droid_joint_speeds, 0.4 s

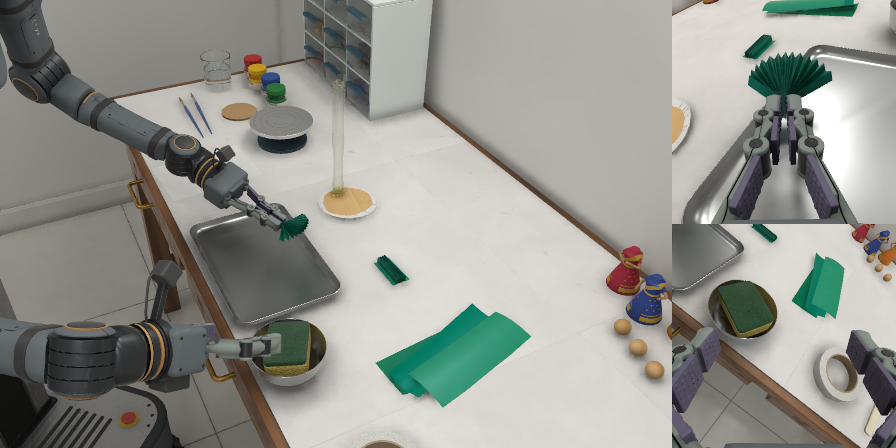R joints 23 13 78 66 -76 88, 622 -128 187, 38 77 -51, 91 -21 36, 106. L joints -25 20 98 105 -10 85, 492 266 62, 93 -22 -31, -26 -96 -11, 4. Torso joints 760. Camera 919 -650 825, -25 75 -61, 95 32 0

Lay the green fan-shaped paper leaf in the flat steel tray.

[0.00, 0.00, 0.00, 0.00, 0.00, 0.00, 0.00, 0.08, 0.29, 0.08, -0.68, -0.66, 0.80, 0.94, 0.000]
